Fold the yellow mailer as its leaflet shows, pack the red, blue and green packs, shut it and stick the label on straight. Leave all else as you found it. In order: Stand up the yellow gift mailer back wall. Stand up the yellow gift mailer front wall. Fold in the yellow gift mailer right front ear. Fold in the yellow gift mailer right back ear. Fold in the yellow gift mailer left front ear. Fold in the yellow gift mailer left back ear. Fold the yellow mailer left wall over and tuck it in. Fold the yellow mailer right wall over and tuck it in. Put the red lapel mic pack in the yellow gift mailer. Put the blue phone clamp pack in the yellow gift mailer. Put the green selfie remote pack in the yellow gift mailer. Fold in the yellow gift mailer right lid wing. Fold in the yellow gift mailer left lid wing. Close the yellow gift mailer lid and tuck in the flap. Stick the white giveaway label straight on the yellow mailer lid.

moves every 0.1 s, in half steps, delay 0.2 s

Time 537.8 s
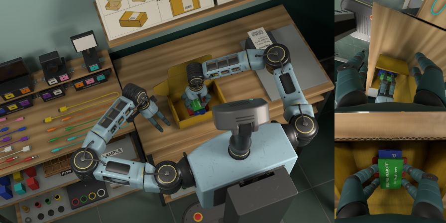C562 R500906471501600500406501466046t518470631i519532631m481532631r481470631e574833470 L458891447525597508441508581100t519557631i519441632m481441631r481558631e408836375

R575426502492508532500t500491500i500508500m500508500r500492500 L520496497505522503500t500487500i500511500m500511500r500488500
R608452504487512546500t500493500i500505500m500505500 L522496498505522503500t500495500i500511500m500511500r500490500
R626464505486514554500t500496500i500502500r500496500 L521496501505522503500t500496500i500504500m500504500r500495500
R633472504485516558500 L521496501505522503500i500504500m500504500r500497500
R628476504485516555500 L517496499505520503500t500496500i500503500m500504500r500496500
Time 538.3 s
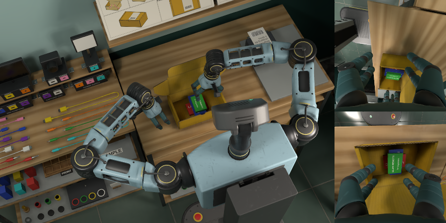C562 R509890471484599497406484470061t518462631i519539631m481538631r481463631e594828470 L462890447524597508454504589071t519543631i519455631m481456631r481543631e408836377

R588484502490510539500 L513498497504514502500t500490500i500515499m500515499r500485499
R546492500 L506498498t500497500i500504500m500504500r500495500
Lt500502500i500499500m500498500r500503500
Lm500494500
hold
